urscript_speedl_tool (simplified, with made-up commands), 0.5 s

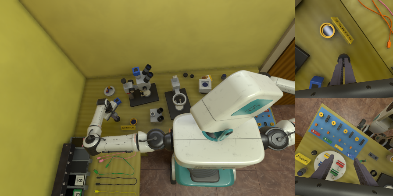R 445 1053 465, 0 100 0, -91 0 -41, 68. L -425 1171 455, 0 100 0, -51 0 -86, 6. Base. Camera 1240, -14 88 45, 99 16 0

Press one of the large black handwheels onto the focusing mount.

right: speedl(in_tool([-0.094, 0.148, -0.079, -0.51, 0.04, 0.69]), a=5)
right: rq_move(125)
left: speedl(in_tool([0.131, -0.102, -0.136, 0.34, 0.25, 0.24]), a=5)
left: rq_move(255)
set_base([0.000, 0.000, 0.000])
